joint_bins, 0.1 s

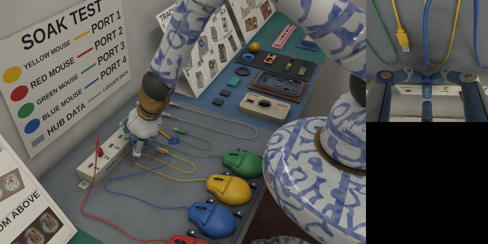R joints -14 46 1 110 -70 9 24, 567 102 34, 36 -4 -93, 48 86 16, 12, tips 0 -15 132, 12 9 131, -11 6 131. Torso joints 585. Base. Camera 131 616 675, 37 -66 -65, -87 -49 0

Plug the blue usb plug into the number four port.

142 133 146 121 144 142 104 0 128 129 128 128 128 128 129 127 127 128 128 128 128
